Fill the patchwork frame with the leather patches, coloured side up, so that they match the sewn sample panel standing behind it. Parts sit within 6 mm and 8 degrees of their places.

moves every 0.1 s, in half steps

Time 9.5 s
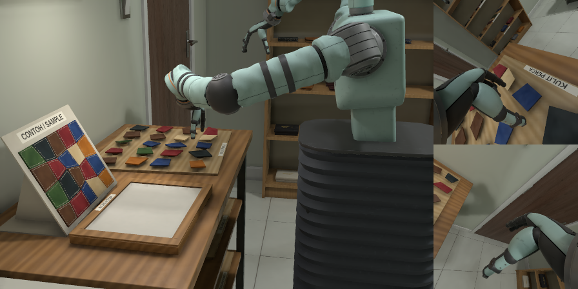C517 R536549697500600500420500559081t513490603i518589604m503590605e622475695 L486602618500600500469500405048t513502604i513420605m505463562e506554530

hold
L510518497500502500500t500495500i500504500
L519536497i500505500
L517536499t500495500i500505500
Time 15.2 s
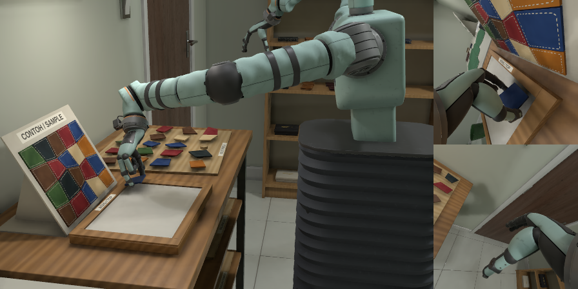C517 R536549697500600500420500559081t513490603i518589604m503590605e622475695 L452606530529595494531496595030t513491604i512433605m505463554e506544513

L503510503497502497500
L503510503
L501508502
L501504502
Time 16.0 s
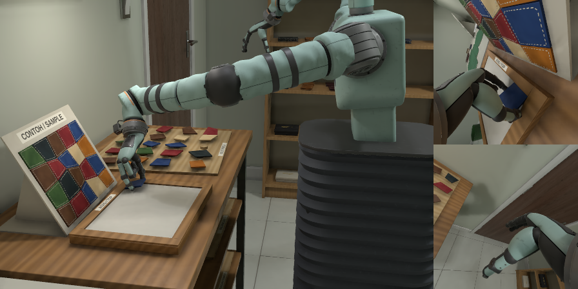C517 R536549697500600500420500559081t513490603i518589604m503590605e622475695 L451609532531595493532497595030t512490604i512433605m505463554e505546516

hold
hold
Lt501495500i501505500
Lt500498500i500502500
Lt500501500i500499500
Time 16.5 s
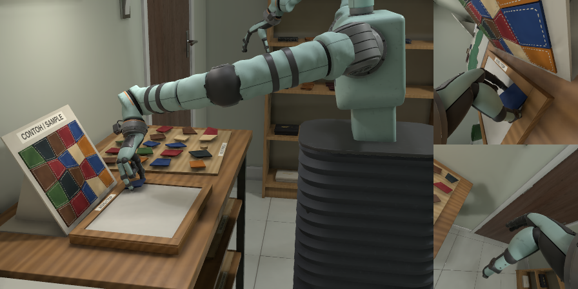C517 R536549697500600500420500559081t513490603i518589604m503590605e622475695 L451609532531595493532497595030t512491604i512433605m505463554e505546516

Lt500501500i500499500
Lt500502500i500498500
Lt500502500i500498500
L503496500t501506500i500494500m500500501
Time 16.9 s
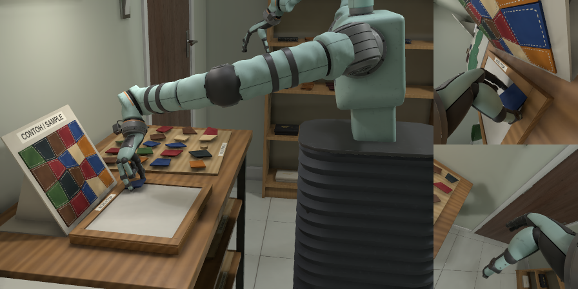C517 R536549697500600500420500559081t513490603i518589604m503590605e622475695 L451609532531595493532497595033t512493604i512431605m505463554e505546516

Lt501510500i500490500m500501504
Lt501507500m500500505
Lm500500505
Lm500500504
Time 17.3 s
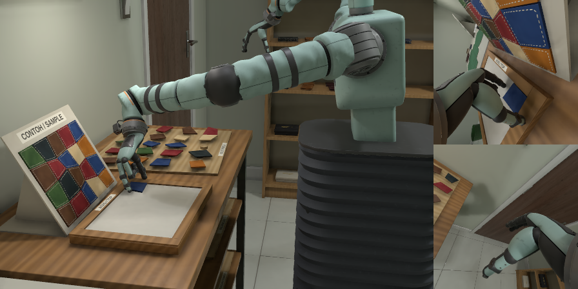C517 R536549697500600500420500559081t513490603i518589604m503590605e622475695 L451609532530595493532497595046t513501604i512422605m505463559e505546516

Lm500500503
L502494499m500500502
L502482499
L501468504498506501500m500500501
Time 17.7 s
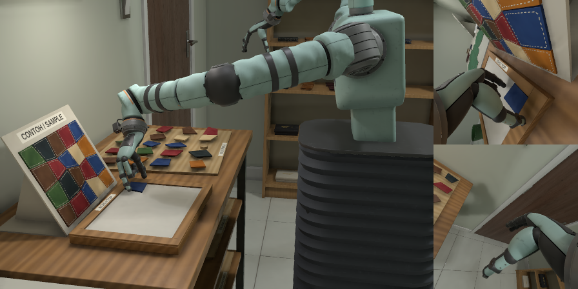C517 R536549697500600500420500559081t513490603i518589604m503590605e622475695 L451608532531595493532497595046t513501604i512421605m505464562e505545516

L498460525501524504500
L496458548505544509500
L494466562506556510500
L492476569507562512500
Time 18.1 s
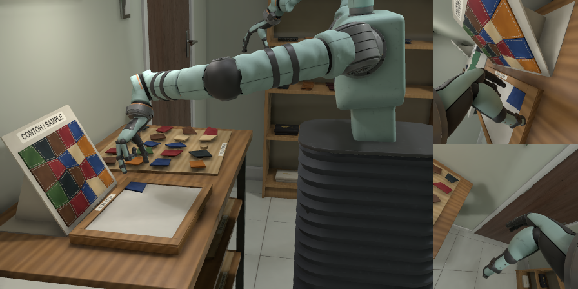C517 R536549697500600500420500559081t513490603i518589604m503590605e622475695 L449600541522597487559497581046t513501604i512421605m505464562e505542513

L491484570510566512500
L489490571512566511500
L490496569512566508500
L490500569514566507500
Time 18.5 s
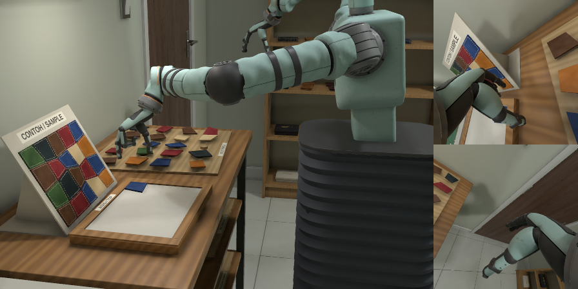C517 R536549697500600500420500559081t513490603i518589604m503590605e622475695 L446598557507599487591499542046t513501604i512421605m505464562e506544511

L490504569515566506500
L490510566515566503500
L491514557515558503500
L492518546513546503500
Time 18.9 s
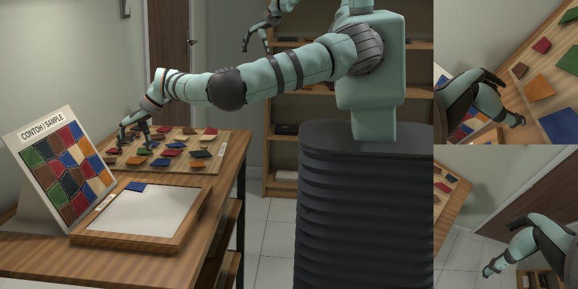C517 R536549697500600500420500559081t513490603i518589604m503590605e622475695 L443600572500600496600499494046t513501604i512421605m505464562e508548510

L494518531508530501500
L497518518506518501500
L499514508503510500500
L500508500
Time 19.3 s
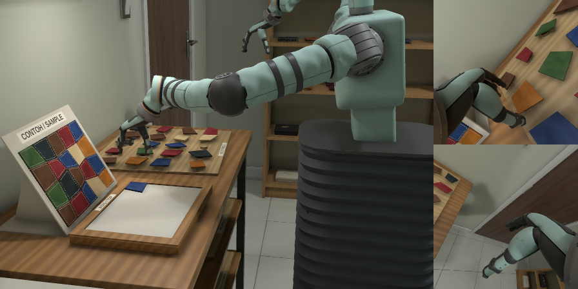C517 R536549697500600500420500559081t513490603i518589604m503590605e622475695 L442605578499600499597500477046t513501604i512421605m505464562e508550512

L502502499502500499500
hold
hold
hold
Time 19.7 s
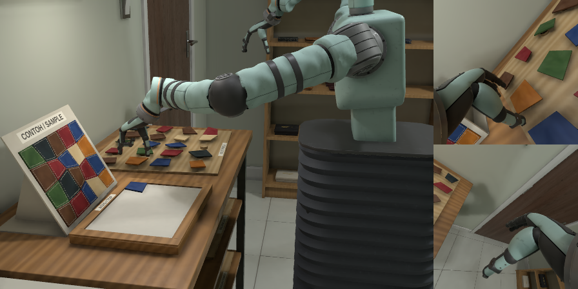C517 R536549697500600500420500559081t513490603i518589604m503590605e622475695 L442605578500600500597500477046t513501604i512421605m505464562e508551512

L504510507t500494500i501505500
L504524515
L503526513t500494500i501505500
L504520507t500495500i500505500
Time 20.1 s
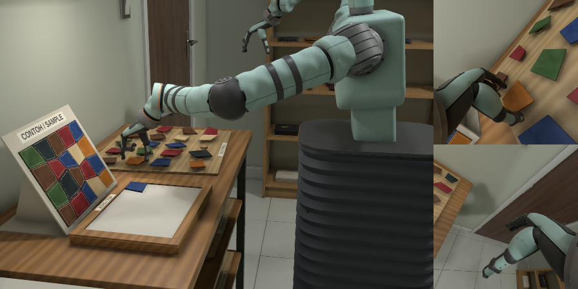C517 R536549697500600500420500559081t513490603i518589604m503590605e622475695 L442610581500600500597500477038t513495604i513426605m505464562e508553514

L505512503501500502500t500495500i500506500
L503504500t500495500
Lt500496500i500505500
Lt500496500i500505500
Lt500500501i500502500
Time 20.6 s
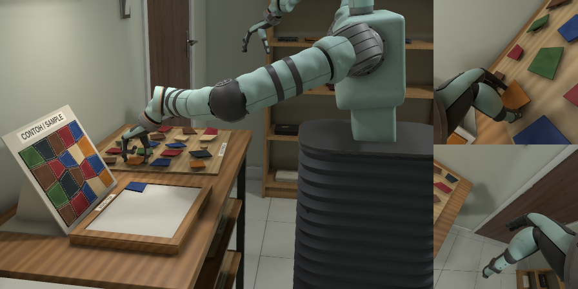C517 R536549697500600500420500559081t513490603i518589604m503590605e622475695 L443612581500600500597500477030t513491604i513432605m505464562e508555515

Lt500496500i500503500m500500499
Lt500493500i500506500m500500497
hold
L503494497t501492499i501507499m500500497
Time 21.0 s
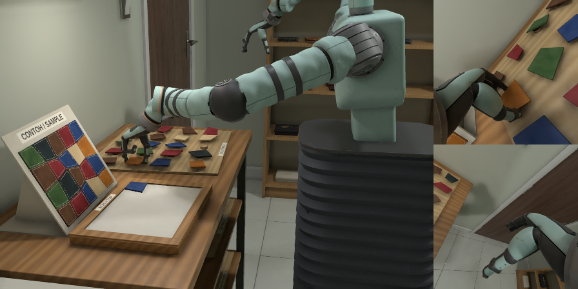C517 R536549697500600500420500559081t513490603i518589604m503590605e622475695 L443612581500600500597500477029t513490605i513433606m505464560e508555515

L503482497i501507499m500500497
L502468493
L511454470496500501500m500500497
L525446445488500502500
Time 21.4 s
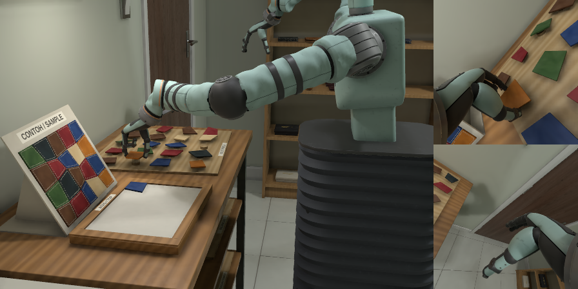C517 R536549697500600500420500559081t513490603i518589604m503590605e622475695 L444606578499600499597501477028t513489604i513433605m505463557e508552511

L533452421484498503500e512460433
L538466403481498503500t500493500m500499498
L540480396481500503500
L542492394481500503500
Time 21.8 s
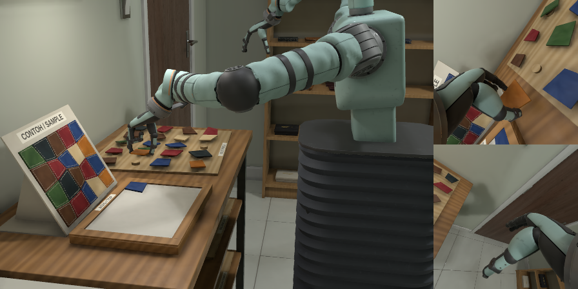C517 R536549697500600500420500559081t513490603i518589604m503590605e623475695 L451598558496599486598501478029t513489605i513434605m505463555e513544495

L544502393478500502500
L543510396478498502500
L538518411481498503500
L531524427486500502500
